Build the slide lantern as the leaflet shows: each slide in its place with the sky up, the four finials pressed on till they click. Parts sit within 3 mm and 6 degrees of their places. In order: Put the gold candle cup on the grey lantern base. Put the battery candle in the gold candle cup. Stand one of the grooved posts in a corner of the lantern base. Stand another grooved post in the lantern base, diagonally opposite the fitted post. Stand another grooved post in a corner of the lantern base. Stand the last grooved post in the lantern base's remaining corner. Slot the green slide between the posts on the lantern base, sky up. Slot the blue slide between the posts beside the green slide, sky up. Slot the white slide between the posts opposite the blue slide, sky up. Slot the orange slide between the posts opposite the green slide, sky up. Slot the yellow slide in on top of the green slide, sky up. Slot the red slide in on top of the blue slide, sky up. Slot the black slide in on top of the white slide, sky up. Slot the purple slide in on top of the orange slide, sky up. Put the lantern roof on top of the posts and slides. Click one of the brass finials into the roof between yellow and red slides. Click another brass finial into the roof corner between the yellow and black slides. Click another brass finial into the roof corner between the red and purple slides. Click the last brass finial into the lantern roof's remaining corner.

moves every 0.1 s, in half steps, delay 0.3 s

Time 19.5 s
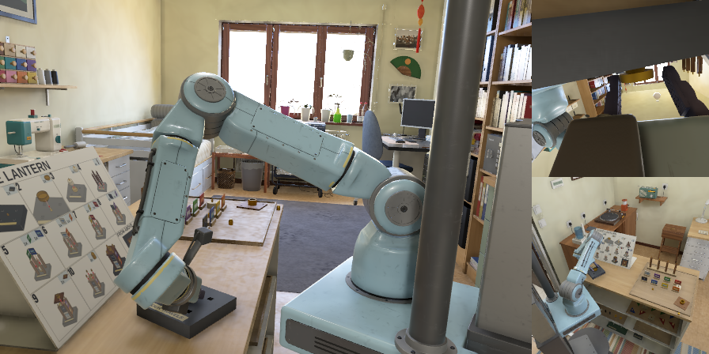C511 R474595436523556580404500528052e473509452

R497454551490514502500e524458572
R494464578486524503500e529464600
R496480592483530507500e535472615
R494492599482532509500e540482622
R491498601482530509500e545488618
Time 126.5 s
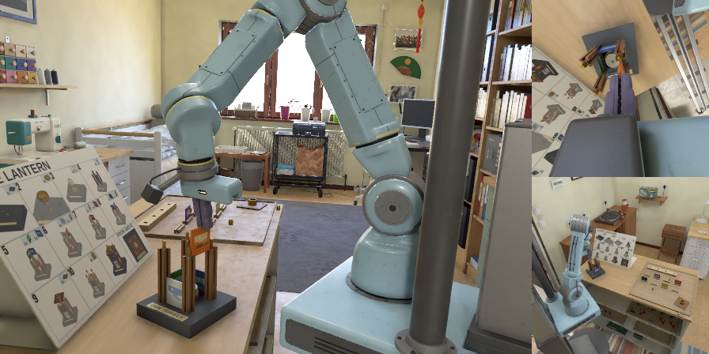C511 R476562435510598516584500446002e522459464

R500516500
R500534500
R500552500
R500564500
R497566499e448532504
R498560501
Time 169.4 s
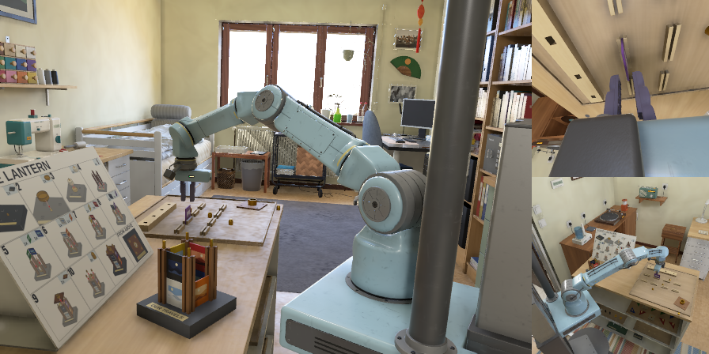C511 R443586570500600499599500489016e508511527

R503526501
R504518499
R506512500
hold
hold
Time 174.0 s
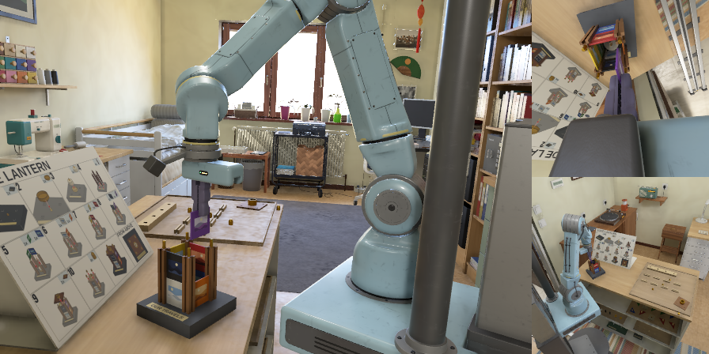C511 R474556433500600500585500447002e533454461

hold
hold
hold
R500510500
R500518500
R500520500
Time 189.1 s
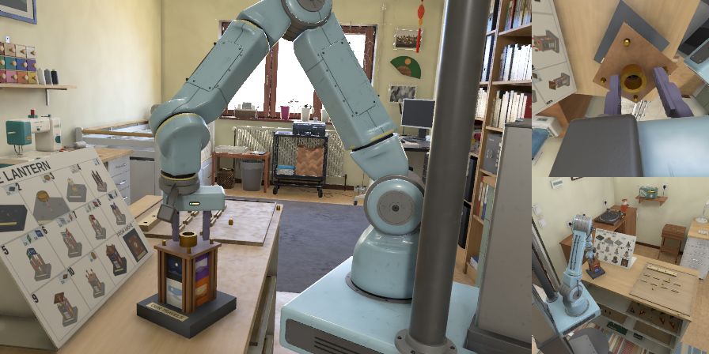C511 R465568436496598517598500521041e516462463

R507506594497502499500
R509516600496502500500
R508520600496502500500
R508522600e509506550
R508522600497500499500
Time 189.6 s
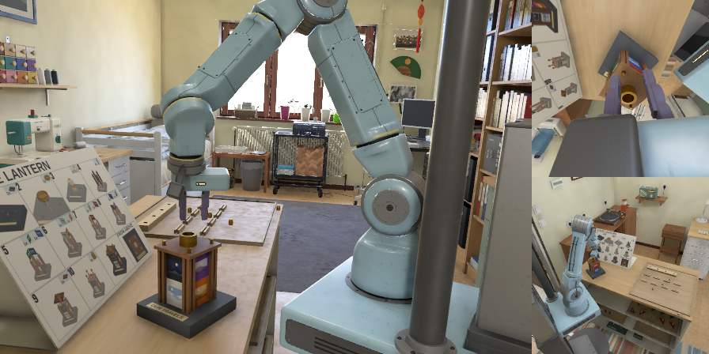C511 R466563452497599516598500520028e524459469

R507524598496500500500
R508522600497502499500
R508522600497502499500
R508522600496502500500
R508524600
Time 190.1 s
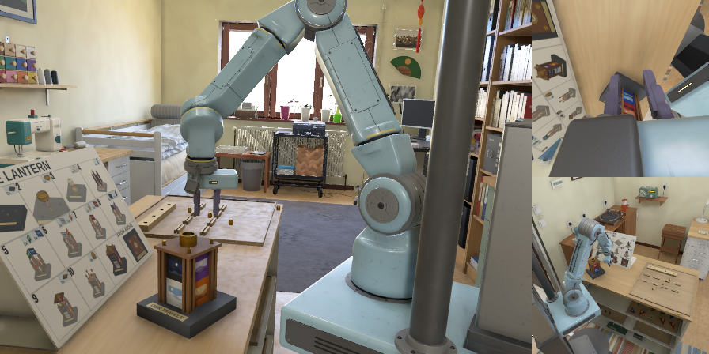C511 R468569479497599512598500520028e527460482

R508524602497502499500e508526564
R508522600497500499500e511530567
R508522600496502500500
R508522600
R508522600497500499500
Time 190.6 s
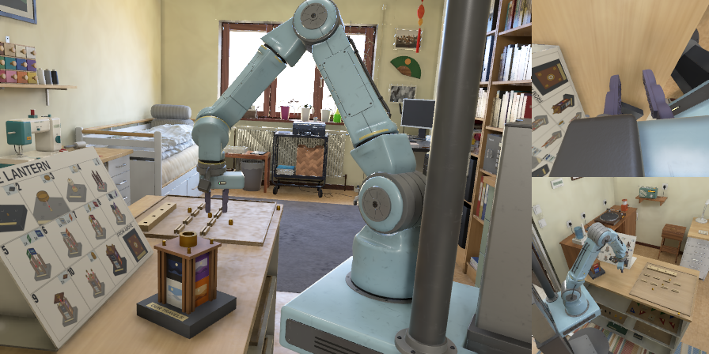C511 R471575507498600509598500518028e529466497

R508524600497500499500
R508524600496502500500
R508522600e513548559
R508524600497502499500
R507528598496502500500
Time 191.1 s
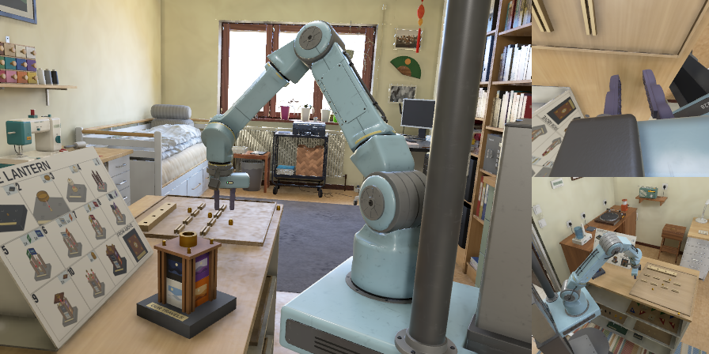C511 R473582534499600506598500518028e532476514

R506530586
R507530572497502499500
R504528552
R502526532498500501500
R501518513498500501500
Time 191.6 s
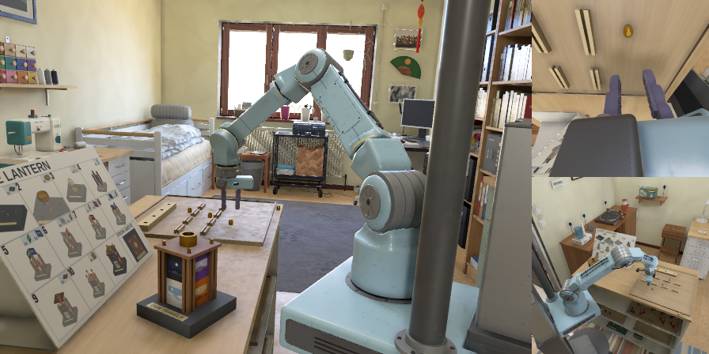C511 R476590563500600502599500516028e534492530

R500508504
hold
hold
R500514500
R499528498
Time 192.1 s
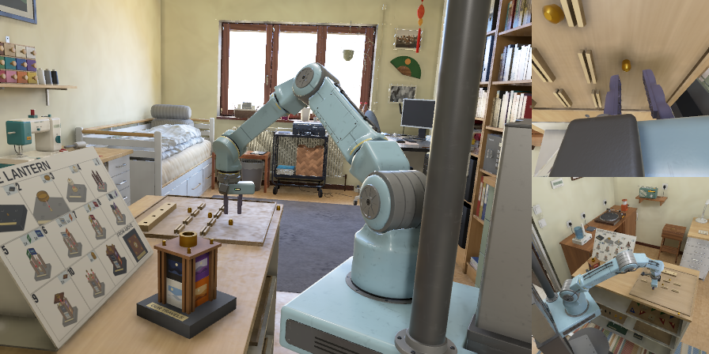C511 R476594569500600500599500516028e534497533

R499530498
R502524499
R502518499
R504512500
hold
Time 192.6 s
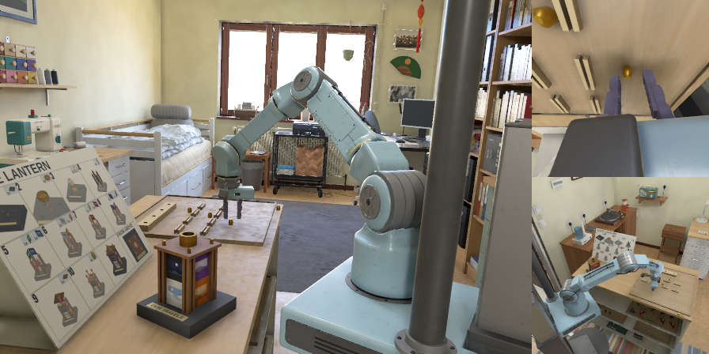C511 R476599569500600500599500515028e533499534

hold
R500500500501500502472
hold
hold
hold
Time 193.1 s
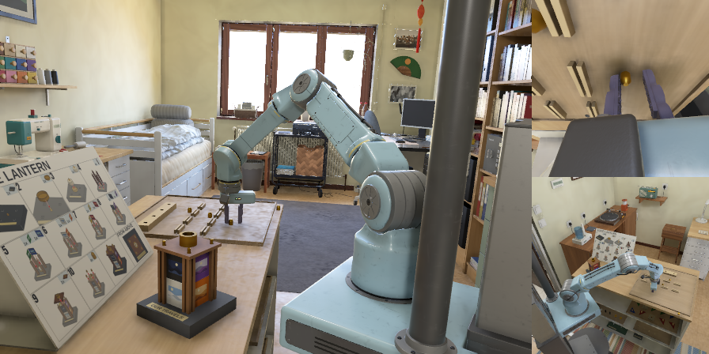C511 R477602569500600500599500516028e533500535

hold
hold
hold
hold
R499484496e506492498
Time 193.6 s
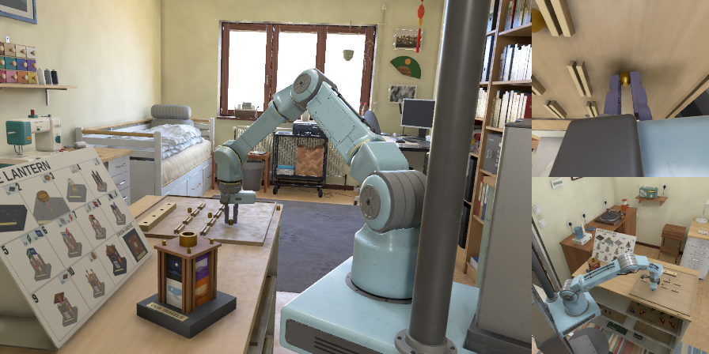C511 R477602569499600500599501516013e533500535

R499468487e507480491
R498460462e506462478
R495458433499502498500e502450467
R491458413499504498500
R491462402500504500500
R492468400500504500500
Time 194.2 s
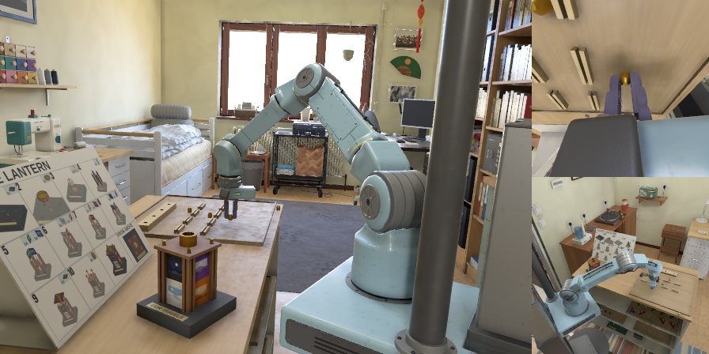C511 R476595563499600500599501515013e534492531

R492470398500504500500
R490470399499504498500e493458449
R491470396499506498500
R491470396
R491470396498504501500
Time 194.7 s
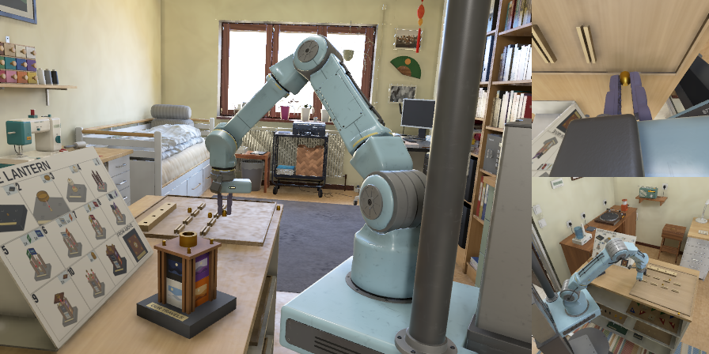C511 R474586539499600501599500511012e532480519

R492470398498506501500
R491470396
R490468394500504500500e494472447
R490470399500504500500
R492470398499504498500
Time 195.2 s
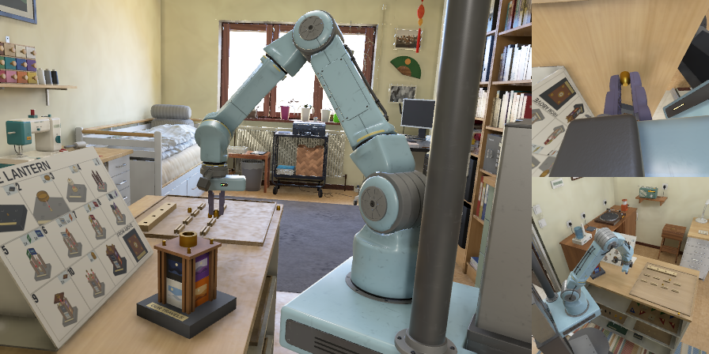C511 R471578510500600500600500506012e530469503

R491470396499504498500
R490470394500506500500
R491470396
R490472399498504501500e494490457
R491476400498506501500e490494465
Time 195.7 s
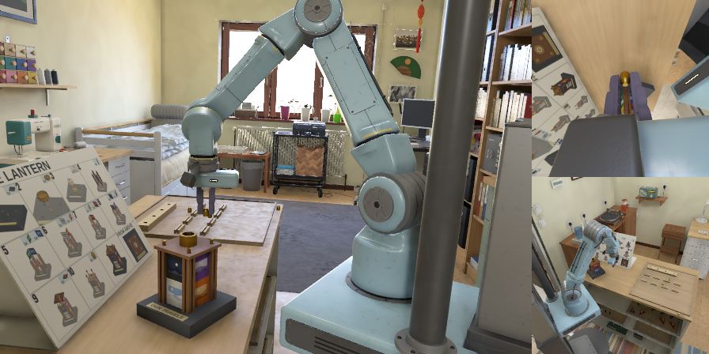C511 R468569482500600500600500502012e528462487

R492484410
R494494425500504500500
R495504450
R496510474500502500500
R498508490
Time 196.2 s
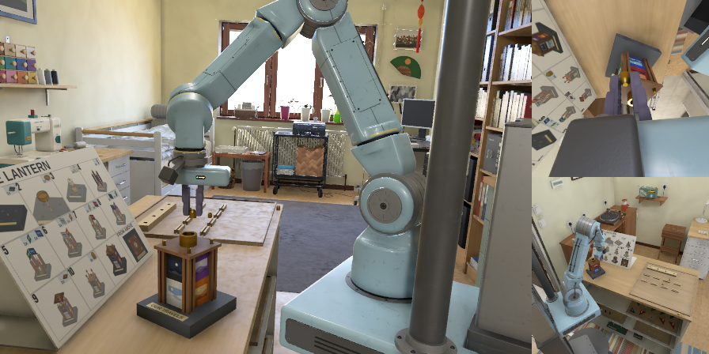C511 R466562454500600500600500498012e525459475

R500504496
R501502497
hold
hold
hold
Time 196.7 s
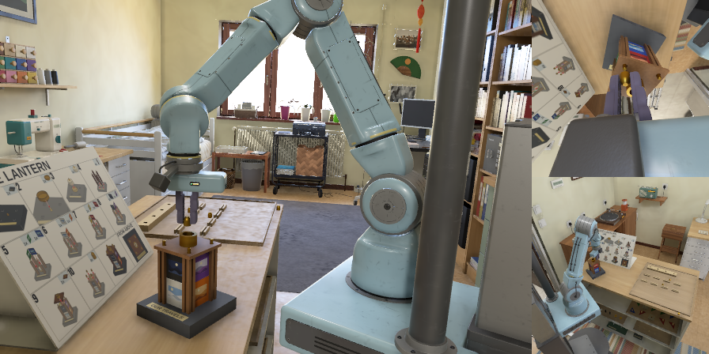C511 R465564447500600500600500495012e522460472

R498510501
R499518503
R501520502
R500516500
R500514500
R500512500
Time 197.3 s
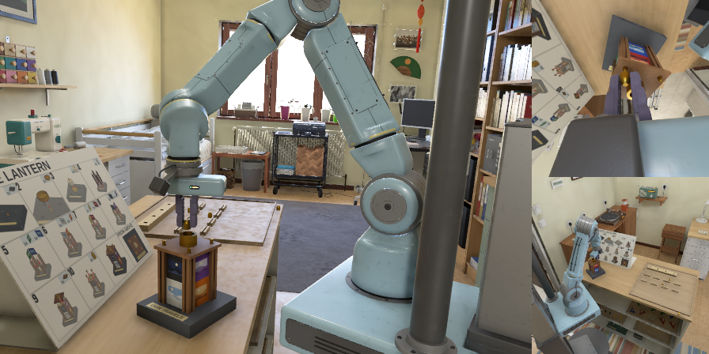C511 R465566447500600500600500495012e521461472

R500510500
R500512500
R500516500
R500518500
hold
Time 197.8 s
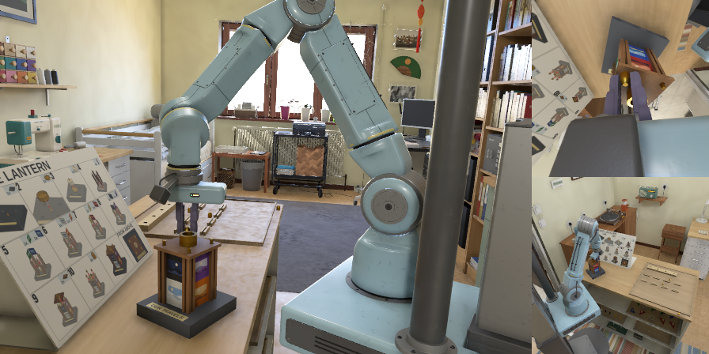C511 R465569447500600500600500496012e519462472

hold
R501514502
hold
R500510500
R500504500
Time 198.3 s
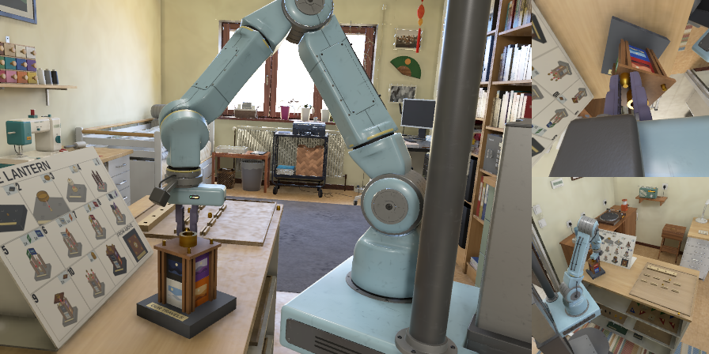C511 R465570447500600500600500496013e518462472

R500496500
hold
R500496500
hold
hold
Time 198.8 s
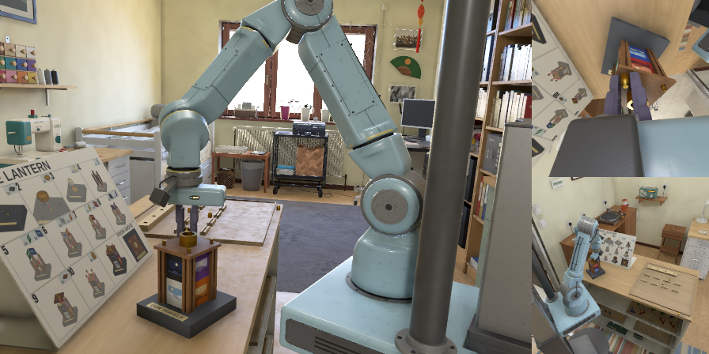C511 R465570447500600500600500496012e518462472

hold
hold
R500502500
R500504500500500500510
R500502500500500500508
hold
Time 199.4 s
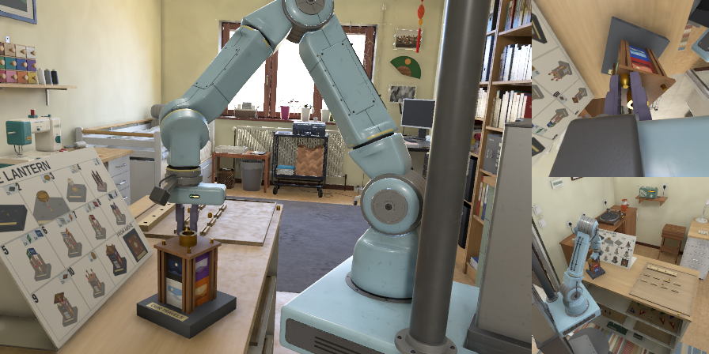C511 R465570447500600500600500496012e518462472

hold
R500498500
R500484500
R498468505500500500507
R497466525500494500500
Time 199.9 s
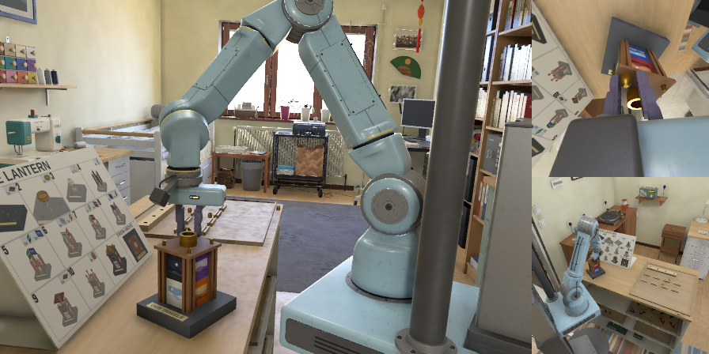C511 R465570447500600500600500496021e518462472

R497476551500484500500e525496531
R497492579499476498500
R497506600499470498500
R494516610500468500500
R494522610500468500500
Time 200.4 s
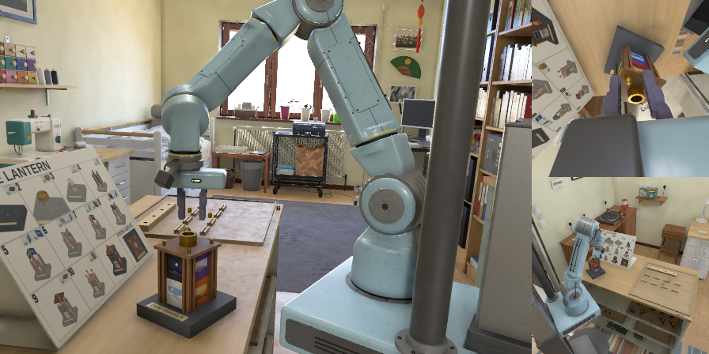C511 R464563455500600500600500503028e523460475

R496524609500466500500
R496524609500466500500e506528569
R496522609500468500500
R494524610500468500500
R495524607500468500500
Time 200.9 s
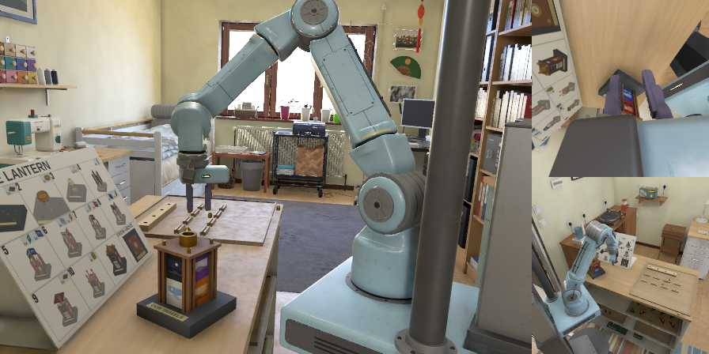C511 R463568484500600500594500534028e526464490

R496524609500468500500
R495522607500468500500
R494522610501466502500e508546564
R495524607501466502500e509548561
R495524607500468500500e505550556
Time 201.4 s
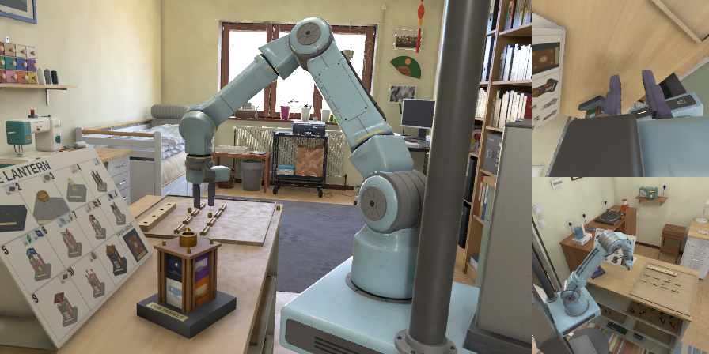C511 R462575514501600499579500561028e528474508

R493522608502468499500e502554553
R493522608503468501500
R495524605501468502500
R495524607500468500500
R493526606500466500500
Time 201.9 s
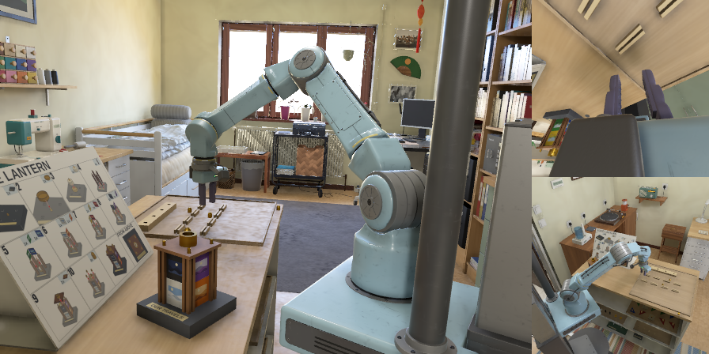C511 R461581544501600500556500583028e530487525

R494528604500466500500
R495530590500468500500
R494530571501468502500
R495528547503474501500
R497524525503482501500
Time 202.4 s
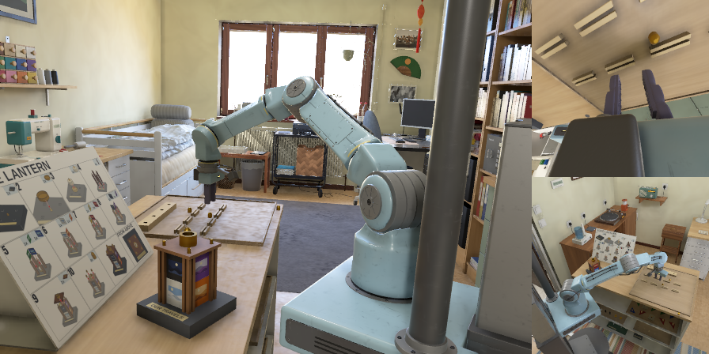C511 R461588573501600499528500596028e527505536

R497514510500490500500
R499504503500496500500
hold
hold
R501514502
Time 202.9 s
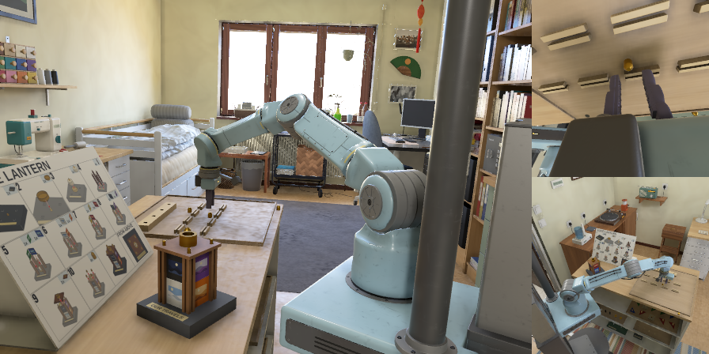C511 R460594583501600500510500599028e524516539

R501528504
R501532504
R501526502e506520509
R501520502501500502500e506516509
R502512506
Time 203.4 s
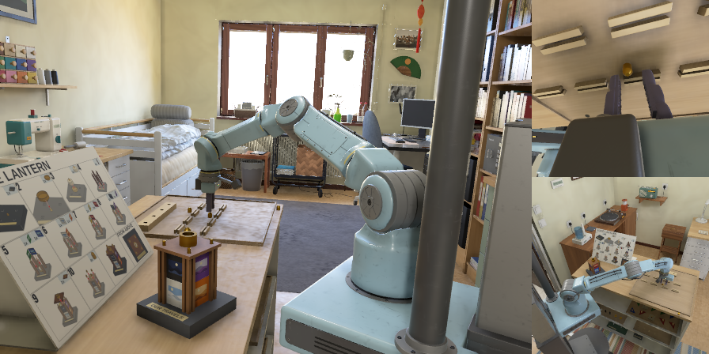C511 R460598583500600500510500599028e524518540

R499506503
hold
hold
R500498500500500500472
hold
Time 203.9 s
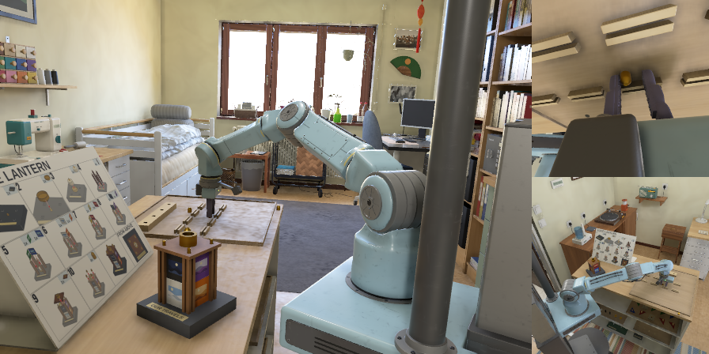C511 R460602584500600500510500599028e524521541

R500500500
hold
hold
hold
hold
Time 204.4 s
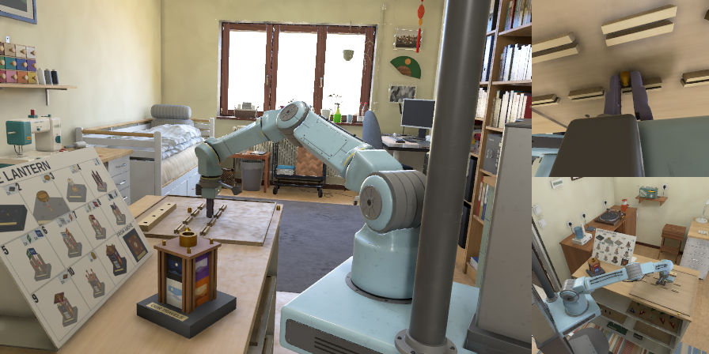C511 R460602584500600500510500599013e524521541

hold
R500484496
R500468485
R501460459
R501460431
R500462408
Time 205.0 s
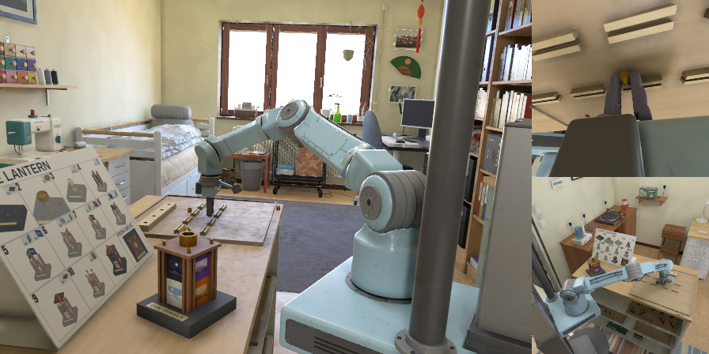C511 R460599583500600500510500599013e525520541

R500466397e516434474
R499472395499498498500e513442473
R501474394
R500474392
R500474392
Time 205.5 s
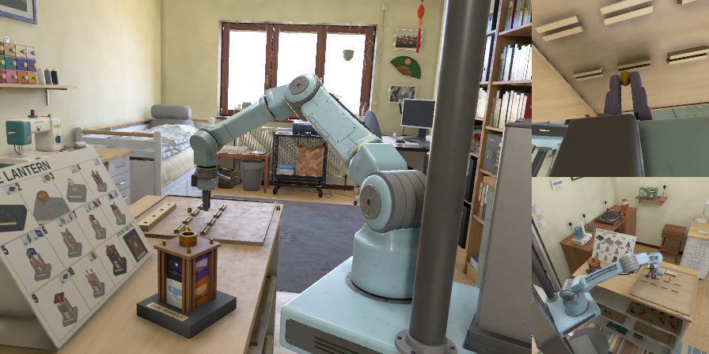C511 R460589558500600501510499600013e529500534

R498474393
R498474391498498501500e496460463
R499476395e494464464
R501476394499498498500e490464459
R499474390
